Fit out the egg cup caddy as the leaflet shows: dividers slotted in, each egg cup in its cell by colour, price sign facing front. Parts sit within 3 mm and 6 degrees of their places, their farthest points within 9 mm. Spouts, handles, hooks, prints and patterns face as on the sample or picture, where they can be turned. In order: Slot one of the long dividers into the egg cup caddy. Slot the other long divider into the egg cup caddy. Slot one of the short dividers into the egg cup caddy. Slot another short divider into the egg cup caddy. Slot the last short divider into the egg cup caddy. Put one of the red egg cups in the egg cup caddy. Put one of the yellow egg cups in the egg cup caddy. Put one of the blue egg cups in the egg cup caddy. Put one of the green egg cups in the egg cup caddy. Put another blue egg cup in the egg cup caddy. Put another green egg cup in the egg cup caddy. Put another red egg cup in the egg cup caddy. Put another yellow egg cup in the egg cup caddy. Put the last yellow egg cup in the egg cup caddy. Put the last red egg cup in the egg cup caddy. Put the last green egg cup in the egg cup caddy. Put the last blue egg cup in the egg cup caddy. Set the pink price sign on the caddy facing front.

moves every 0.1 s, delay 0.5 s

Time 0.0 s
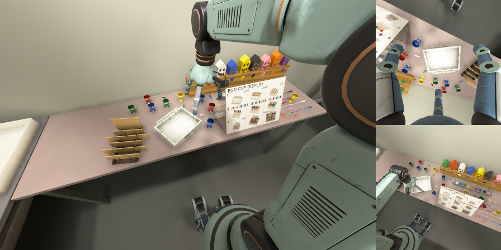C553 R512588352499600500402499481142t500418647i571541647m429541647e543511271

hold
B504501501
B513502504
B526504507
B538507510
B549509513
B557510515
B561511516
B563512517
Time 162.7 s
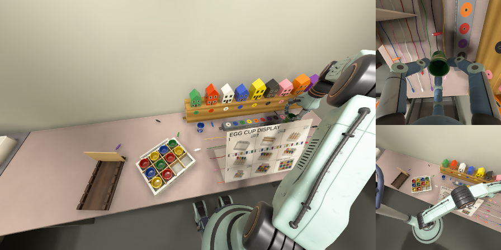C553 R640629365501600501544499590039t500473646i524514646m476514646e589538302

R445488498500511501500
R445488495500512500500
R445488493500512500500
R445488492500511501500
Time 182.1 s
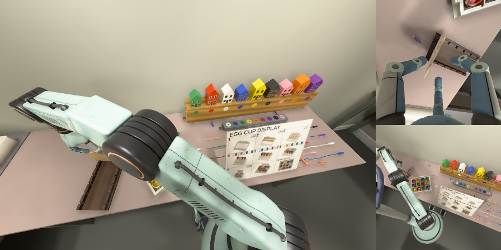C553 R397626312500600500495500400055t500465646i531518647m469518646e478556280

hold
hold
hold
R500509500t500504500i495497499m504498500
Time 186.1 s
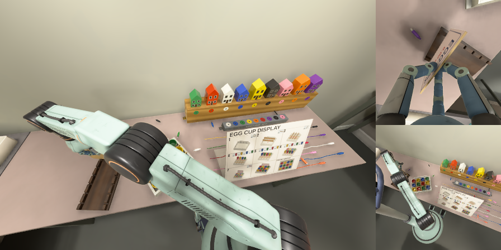C553 R393636313500600500499500400000t500490645i504503646m494503645e474564280

R514487503500519500500
R514487504500519500500
R515489504500519500500
R516490504500519500500
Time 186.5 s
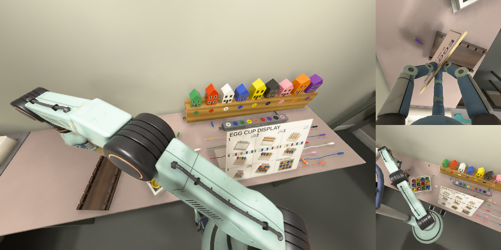C553 R397626314499600500479500402000t500490645i504503646m494503645e478556280

R517490504500519500500
R517491504500520500500
R517492504500520500500
R517493504500519500500
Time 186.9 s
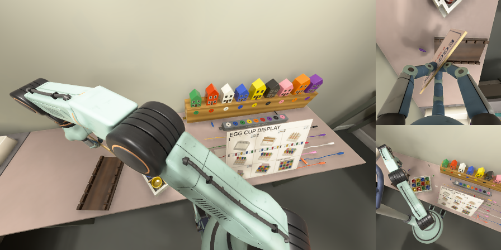C553 R403619315500600500448500414000t500490645i504503646m494503645e483549281

R517494505500519500500
R518494505500520499500
R518495504500519499500
R518496504500519500500
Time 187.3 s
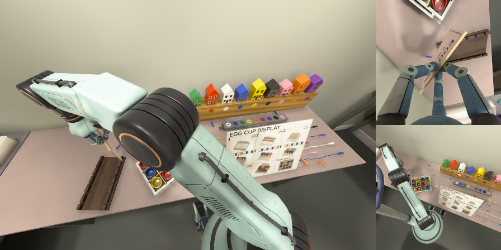C553 R409615317499600500428500430000t500490645i504503646m494503645e489542281

R518496505500519500500
R519497505500520500500
R519499505500520500500
R518499505500519500500
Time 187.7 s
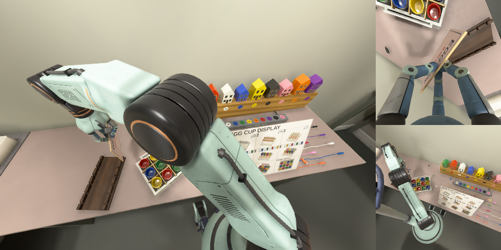C553 R418612319500600500410500457000t500490645i504503646m494503645e495536281

R518500505500519500500
R518501505500519500500
R518502505500519500500
R519504505499520500500
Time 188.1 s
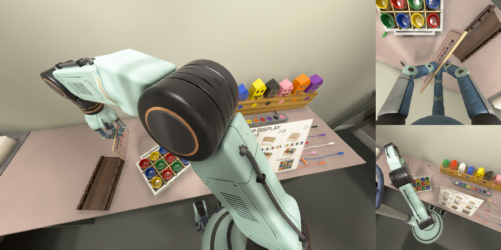C553 R426611321500600500401500486000t500490645i504503646m494503645e501531280

R518506504500520500500
R517507505500519500500
R516508504500519500500
R516510504500520500500
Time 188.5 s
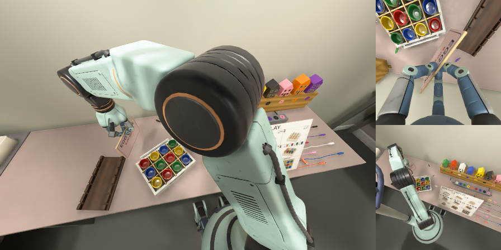C553 R432611323499600500401499511000t500490645i504503646m494503645e507527280

R516513504500520500500
R515515504500518500500
R515518504500516500500
R515521504500513500500
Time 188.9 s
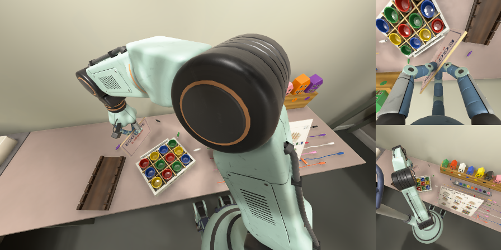C553 R441613326499600500409499542000t500490645i504503646m494503645e512524280

R512520503500507500500
R507516502
R503509501
R501504501
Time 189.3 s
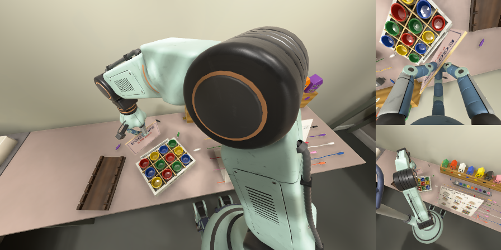C553 R448619328499600500425499567000t500490645i504503646m494503645e515523281

hold
hold
R500500499
hold
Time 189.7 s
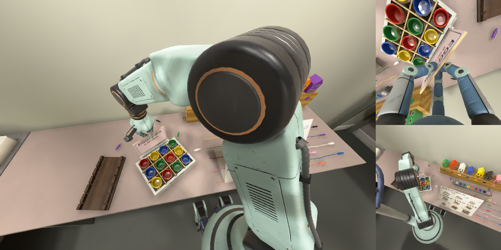C553 R453627329499600500434499575000t500490645i504503646m494503645e515524282

R500502500
R499508501
R498515501500499501500
R498516501
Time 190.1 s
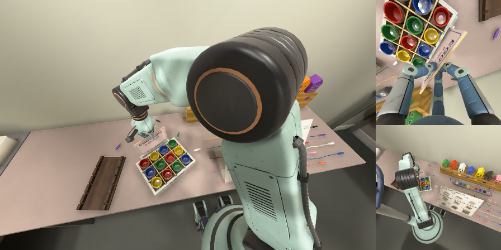C553 R453628329499600500434499575000t500490645i504503646m494503645e515524283

R500514500
R500511500
R500508500
R500506500
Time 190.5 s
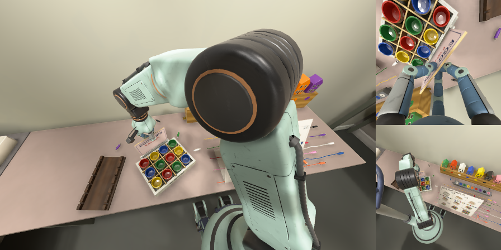C553 R453630329499600500434499575000t500490645i504503646m494503645e515524283

R501504499
hold
R500501500
hold
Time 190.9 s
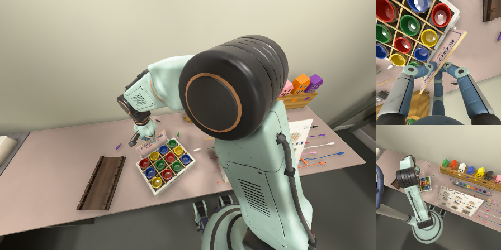C553 R453636329498600500433499575000t500490645i504503646m494503645e513526285

hold
R500496500
R500492499
R500487500
R500484500
R500485500
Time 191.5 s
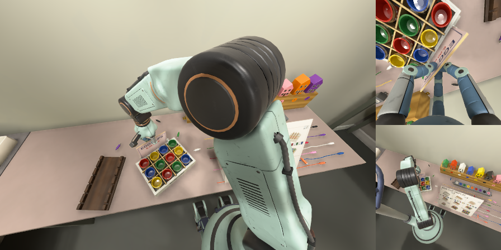C553 R453637329498600500433499575000t500490645i504503645m494503645e512527285

R500489500
R500493500
hold
R500499500
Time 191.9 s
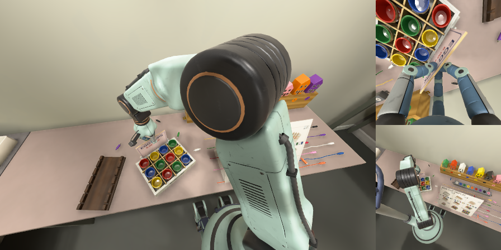C553 R453634329498600500433499575000t500490645i504503646m494503645e514526284

hold
hold
R499506501
R499512501
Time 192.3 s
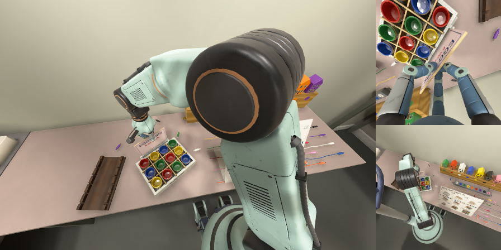C553 R453629329498600500433499575000t500490645i504503646m494503645e515524283

R500514501
R500512500501500500500
R500510500
R500508500
R500507500
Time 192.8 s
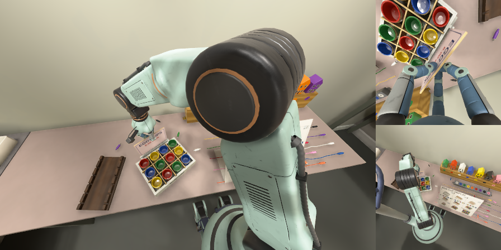C553 R453630329498600500433499575000t500490645i504503646m494503645e515524283

R501505499
hold
R500500500
hold
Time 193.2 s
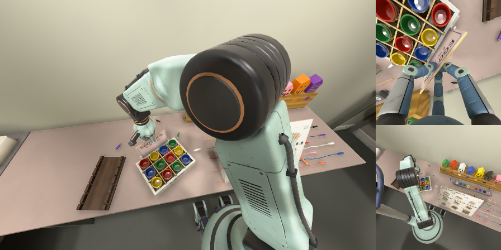C553 R453635329498600501433498575000t500490645i504503646m494503645e513526285

hold
R500506500
R500513499
R500516500
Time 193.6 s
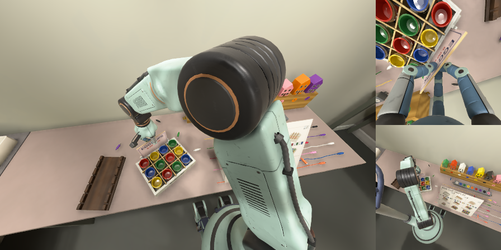C553 R453638329499600501433498575000t500490645i504503646m494503645e513527285

R500515500
R500511500
R501508500
R501505500
R500504500
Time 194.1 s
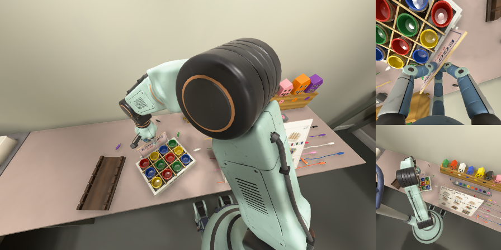C553 R453639329498600501433498575000t500490645i504503646m494503645e511528286

R500504500
hold
hold
R500503500t500516491i481488485m519489486
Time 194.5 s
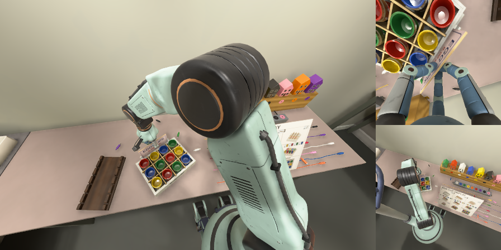C553 R453645329498600501433498575000t500490645i504503646m494503645e510529287

R500502500t500499500i499500500m501500500
Rt500498500i502501500m498501500
R500501500t500496500i503502500m497502500
R500497500t500490500i511506500m491505500
R500490500t500478500i519510500m483509501
R500480499t500483501m484509501
R501472499t500492500
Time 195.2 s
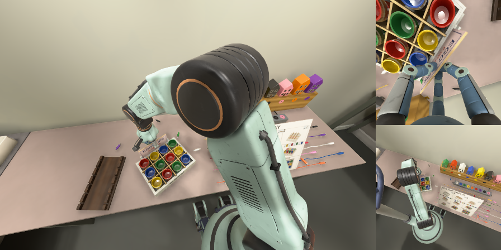C553 R453645329498600501434498575000t500489646i505504646m494504645e510529287

R504467497
R507467494t500502500
R509473491i501500500
R510481490m499500500
